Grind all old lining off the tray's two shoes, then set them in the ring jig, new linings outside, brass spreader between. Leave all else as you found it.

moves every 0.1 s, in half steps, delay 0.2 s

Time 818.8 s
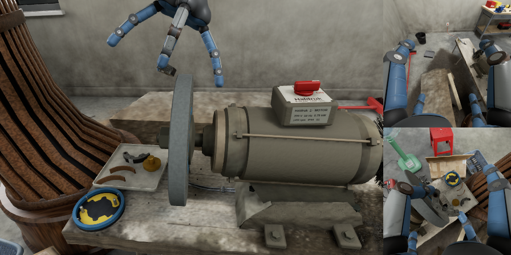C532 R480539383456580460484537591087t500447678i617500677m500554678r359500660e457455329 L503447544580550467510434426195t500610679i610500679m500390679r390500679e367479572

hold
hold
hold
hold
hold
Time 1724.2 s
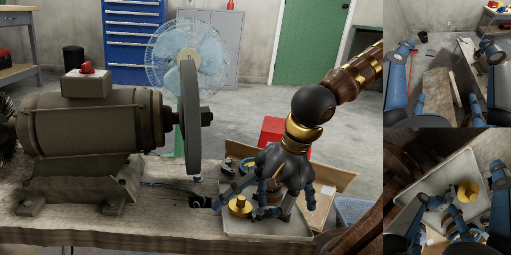C523 R552610392486598512481485597012t500484677i626500672m500516677r371500671e639478410 L521435240416550522480434572195t500610679i610500679m500390679r390500679e659467231

Ri501500499r498500498
Ri501500499r501500500
hold
hold
R503494493500496500500
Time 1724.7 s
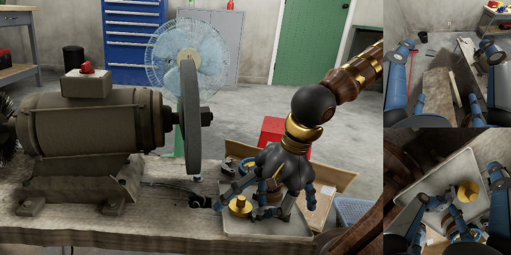C523 R552610392486598512481485597012t500485677i625500672m500516677r373500671e639478410 L521435240416550522480434572195t500610679i610500679m500390679r390500679e659467231

R507488488500488500500
R507490488501470497500i501500500
R504496492499452496500m500496499r501500500
R501498497498444497500r501500501e496494553
R501500497499444498500t500503499i497500501m500495498r503500502
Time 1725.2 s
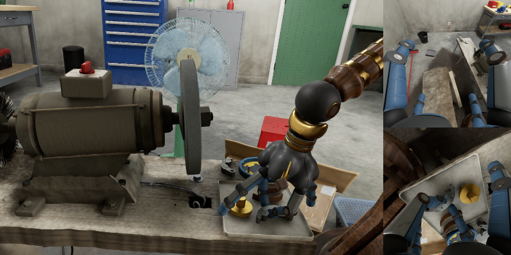C523 R554608390485599508455486588012t500484678i626500672m500516677r374500672e640477414 L521435240416550522480434572195t500610679i610500679m500390679r390500679e659467231

R499500496499444498500t500504498i496500502m500494497r505500503
R501500497499446498500t500505497i495500503m500493496r507500503
R501500497498446501500t500506496i494500503m500492495r507501504
R499504496498444504500t500507496m500491494r508502504e482490560
R499504496498442504500m500491495r506501503
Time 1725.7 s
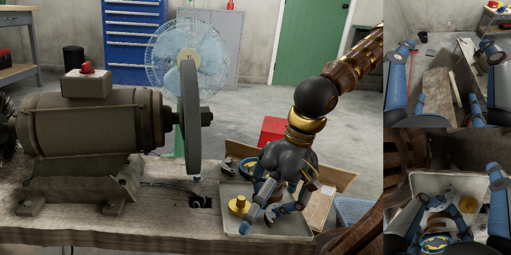C523 R554608389484599500420487558011t500484678i621500675m500514677r378499674e637475427 L521435240416550522480434572195t500610679i610500679m500390679r390500679e659467231

R501504497498446504500i497500501
R503510501499462503500
R501514502499478503500
R499514503498490501500
hold
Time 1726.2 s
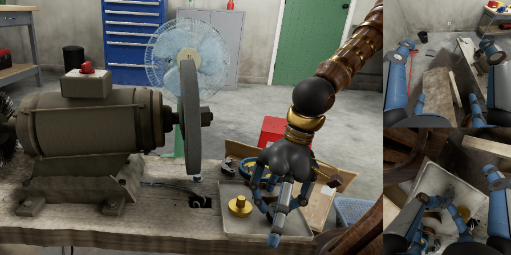C523 R554609388483598493404485522010t500484677i616500677m500514676r384496677e632474437 L521435240416550522480434572195t500610679i610500679m500390679r390500679e659467231

hold
hold
hold
hold
R500506500498498489500
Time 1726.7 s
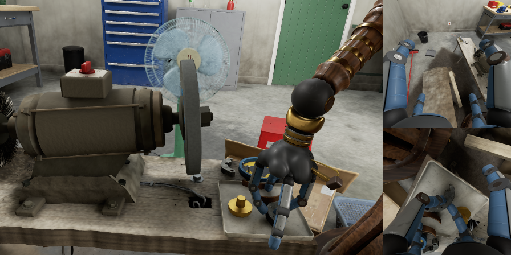C523 R554609389484599495403485521010t500484677i616500677m500514676r384496677e631474436 L521435240416550522480434572195t500610679i610500679m500390679r390500679e659467231

R497506499501498476500
R495504496503498469500
R498500497506500470500
R498498497505500482500
R501498497503500493500
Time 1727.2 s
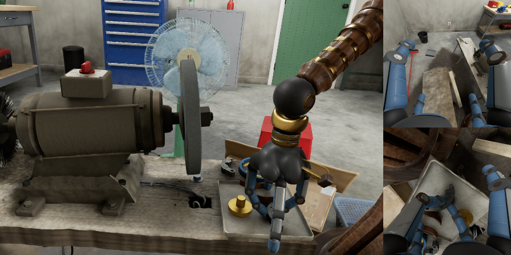C523 R554610389504600498402504520010t500484677i616500677m499514676r384500677e622478433 L521435240416550522479434572195t500610679i610500679m500390679r390500679e659467231

R500500500
hold
Rm501492496
hold
Rt500504498m501496498
R501502497t500499500m499500500
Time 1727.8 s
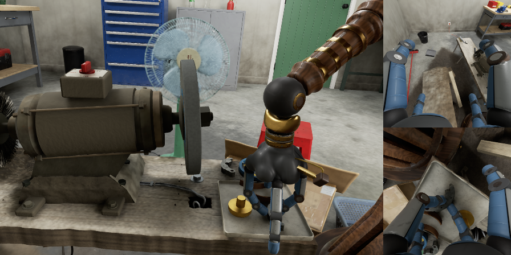C523 R554610389506600499402506520010t500484677i616500677m500514676r384500677e621478431 L521435240416550522480434572195t500610679i610500679m500390679r390500679e659467231

Rm500501500
Rt500498500m500502500
Rt500498500m500503500
Rt500497500m500503500
Rt500492500i512500494m500508501r487500494
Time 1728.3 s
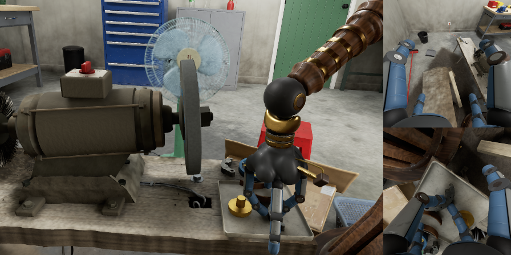C523 R554610389506600499402506520013t500482678i616500677m499515677r384500677e621478431 L521435240416550522480434572195t500610679i610500679m500390679r390500679e659467231

Rt500491500i520500489m500508502r480500489
Rt500492500i520500488m500508502r484500491
Rt500495500i518500488r485500489
Ri512500491m501505501r487500490
Ri508500493m501505501r489500491
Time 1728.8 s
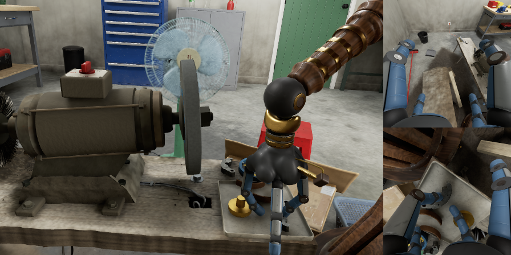C523 R554610389506600499402506520032t500471678i635500667m499523678r367500668e621478431 L521435240416550522480434572195t500610679i610500679m500390679r390500679e659467231

Rt500501500i503500497
Rt500502500i503500497m500504501r497500497
Rt500503501m500504502
Rt500503500
Rt500503500i505500496
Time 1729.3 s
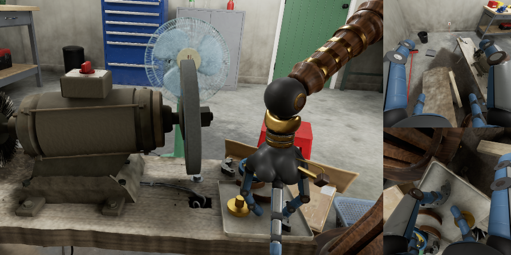C523 R554610389506600499402506520036t500470679i642500661m500526678r355500658e621478431 L521435240416550522480434572195t500610679i610500679m500390679r390500679e659467231

Rt500503499
hold
Ri501500499
hold
R499504498500500500500
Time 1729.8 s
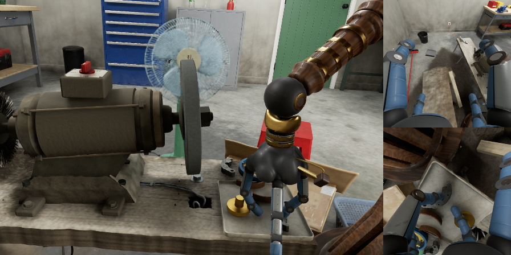C523 R554610389506600499402506520033t500473679i646500657m500527679r354500657e621478431 L521435240416550522480434572195t500610679i610500679m500390679r390500679e659467231

R499506498501500504500
R502508499502500506500
R502510499502500506500m500504502
R503510498501500504500
R506510498
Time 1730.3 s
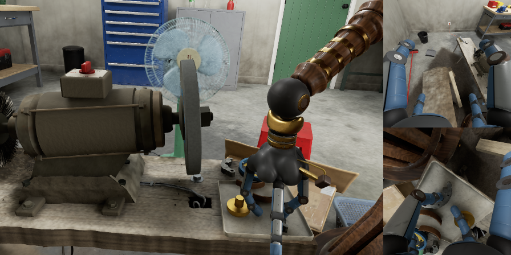C523 R554610389502600500402502520032t500474678i646500657m500526679r354500657e622478432 L521435240416550522480434572195t500610679i610500679m500390679r390500679e659467231

R506508498500500500500m499505502
hold
Rt500499501
hold
Rt500498501
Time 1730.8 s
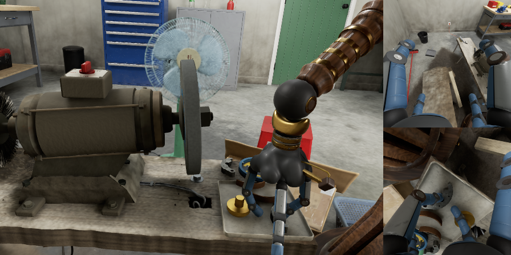C523 R555611388500600500402500520033t500475679i646500657m500527679r354500657e623477433 L521435240416550522480434572195t500610679i610500679m500390679r390500679e659467231

R504508499501496497500
R508508497501492497500m499503502
R511506495501482497500t500498501
R509508492499468498500m500502501
R506508491499458498500m502500501e478496524
R503508491501456497500t500500499m503500501e475496524
R503508491501456497500m504500501e477498520
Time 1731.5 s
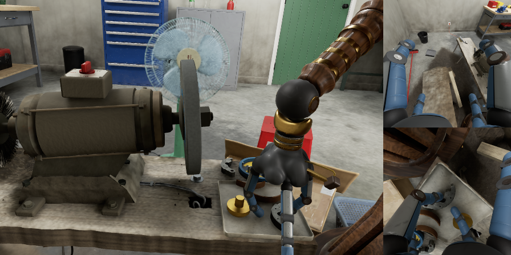C523 R556611387500600500400500502035t500473679i646500657m497529679r354500657e621477436 L521435240416550522480434572195t500610679i610500679m500390679r390500679e659467231

R503508491502456499500m504501501e479498519
R506506491502454499500
R506506491501454497500m504503501
R505506489499456498500
R505506489499456498500m503504501
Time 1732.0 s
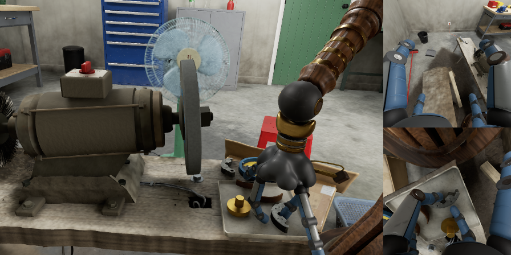C523 R557611386500600501408500462033t500473678i646500657m499526679r354500657e615476441 L521435240416550522480434572195t500610679i610500679m500390679r390500679e659467231

R504506492502466499500t500500501
R502506496502484499500
Rm502504502
hold
hold
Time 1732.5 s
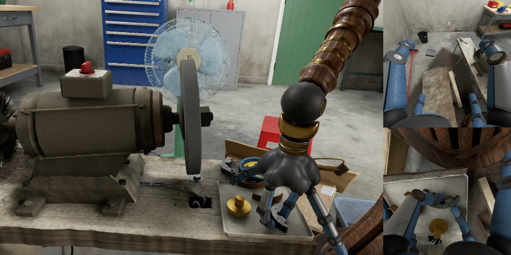C523 R557611384500600501421501438033t500474679i646500657m501527678r354500657e612476443 L521435240416550522480434572195t500610679i610500679m500390679r390500679e659467231

R499506496t500505500m499497501
R498504497m499496500
Rt500505500m499496500
Rt500505500m499495500
R501504497500498500500t500505500
Rt500505500m500495500
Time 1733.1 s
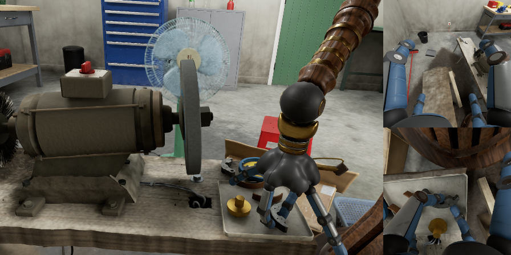C523 R557611384500600501421501438024t500479679i646500657m500523679r354500657e611476442 L521435240416550522480434572195t500610679i610500679m500390679r390500679e659467231

Rt500501500m500499500
Rt500506496i498500502m500491495r502500502
Rt500512493i494500505m500483490r506500505
Rt500516490i493500506m500477486r508500506
Rt500510494i492500506m500485491r508500506
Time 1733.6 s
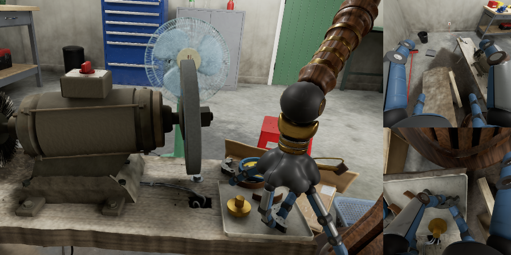C523 R557611384500600501422501438017t500483678i644500659m500519678r356500659e611476442 L521435240416550522480434572195t500610679i610500679m500390679r390500679e659467231

Rt500505497i492500506m500492496r508500506
Ri492500506r508500505
Ri492500505r508500505
Ri492500505r508500505
Ri492500505r507500504
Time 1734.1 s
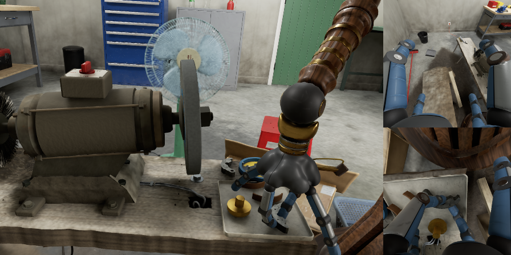C523 R557611384500600501422500438015t500483678i631500669m500518678r370500668e611476442 L521435240416550522480434572195t500610679i610500679m500390679r390500679e659467231

Ri492500505r507500504
Ri491500505r507500504
R500500500
R500498500r505500503
R499494498i497500501r505500503
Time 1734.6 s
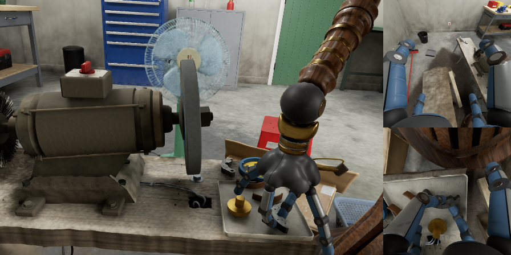C523 R557611384500600501422500438015t500483678i620500675m500518678r379500674e611476442 L521435240416550522480434572195t500610679i610500679m500390679r390500679e659467231

R499476498
R499456498i497500501r504500502
R499444498500496500500e506480539
R495434496500488500500t500506497m500491496
R484412498500468500500t500508496m500489494
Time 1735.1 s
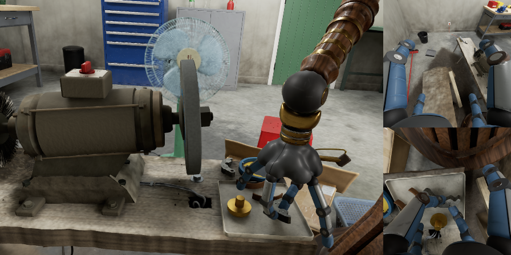C523 R557600384500600500423500436015t500483678i616500677m500518678r384500677e613474447 L521435240416550522480434572195t500610679i610500679m500390679r390500679e659467231

R477392498499450498500t500510495m500487493
R474384498501442497500t500511493m500485491e459464568
R472384497502440499500t500513493m500483490e449462565
R470384498501442502500t500514492m499481489e448460563
R468384502501442502500e447456561
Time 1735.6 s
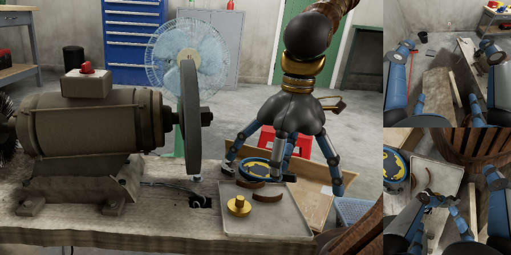C523 R552573384500600500457500410013t500484678i616500677m500517677r385500677e605466463 L521435240416550522480434572195t500610679i610500679m500390679r390500679e659467231

R463386510501444504500e444450561
R458390516502446506500m500482489e445444562
R454390518502446506500e441440560
R454390518503446508500e439432560
R454390518504446509500e453436552
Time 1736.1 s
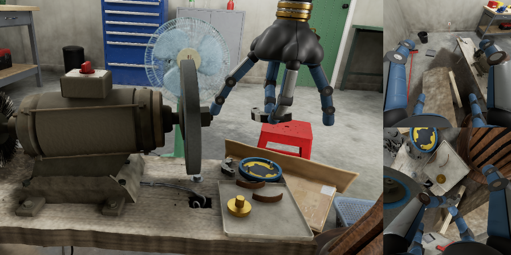C523 R540538388495600499513500401011t500485677i616500677m500516677r385500677e589453477 L521435240416550522480434572195t500610679i610500679m500390679r390500679e659467231

R458398516504450507500e495464532
R473438510503470505500e519486514
R491480501
hold
hold
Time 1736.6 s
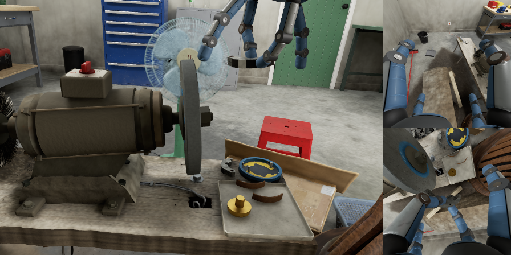C523 R534521391490599499541503409011t500485677i616500677m500516677r385500677e584446483 L521435240416550522480434572195t500610679i610500679m500390679r390500679e659467231

hold
hold
R498502497
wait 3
Rt500517490m501477486
Rt500518489m501476485
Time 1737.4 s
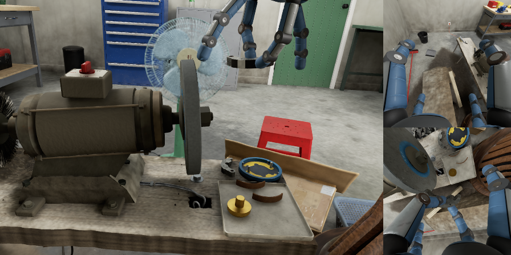C523 R533521391490599499540504409011t500485677i616500677m500516677r385500677e584446483 L521435240416550522480434572195t500610679i610500679m500390679r390500679e659467231

hold
hold
hold
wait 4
R467496498503528493500
R433490501506556487500
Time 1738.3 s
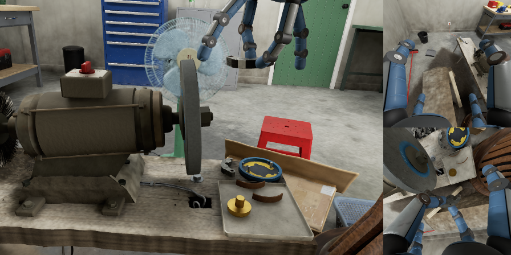C523 R533521391490599499540504409010t500486677i616500677m501516677r385500677e584446483 L521435240416550522480434572195t500610679i610500679m500390679r390500679e659467231

R419486501506568484500m499476485
R418486503507566486500e466546438
R413492517510554486500e425500477
R403496531507538486500e396454516
R398502546503512486500e403434535
